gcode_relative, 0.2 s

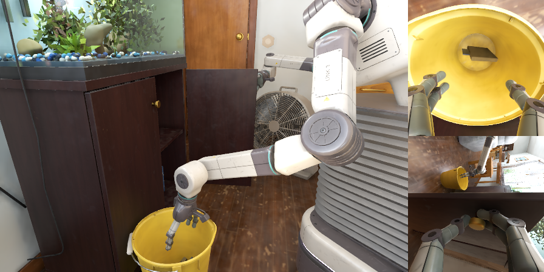R 745 23 650, -35 89 -30, -11 28 95, 15, tips 0 -18 144, 12 10 142, -12 18 147. L 342 632 272, 19 9 -98, -46 89 -1, 105, tips 0 63 145, 12 -62 147, -12 -57 147. Camera -270 887 852, 82 -47 -34, -50 -87 -1

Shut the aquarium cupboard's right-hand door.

T1 G91 G1 X0.0 Y0.0 Z0.0 A0.0 B0.0 C0.0 S0.3
T2 G91 G1 X0.0 Y0.0 Z0.0 A0.0 B0.0 C0.0 S119.6
T2 M100 (thumb) 0.0 1.0 0.0
T2 M100 (index) 0.0 -0.4 0.2
T2 M100 (middle) 0.0 -3.6 -0.9
